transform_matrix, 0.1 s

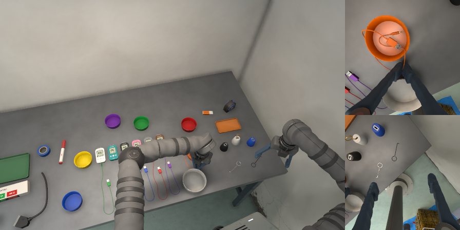R 435 -385 193, 0 0 -100, -42 -91 0, 124. L 499 -67 27, 0 0 -100, -55 -83 0, 0. Camera 19 162 1227, 56 -9 -83, -10 -99 4
right matrix: 0.906 -0.424 -0.001 0.435 -0.424 -0.906 -0.002 -0.385 0.000 0.002 -1.000 0.193; gripper: 0.124
left matrix: 0.835 -0.551 -0.003 0.499 -0.551 -0.835 0.003 -0.067 -0.004 -0.001 -1.000 0.027; gripper: 0.000

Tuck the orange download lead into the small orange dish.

left matrix: 0.835 -0.550 -0.004 0.503 -0.550 -0.835 0.002 -0.062 -0.004 0.000 -1.000 0.061
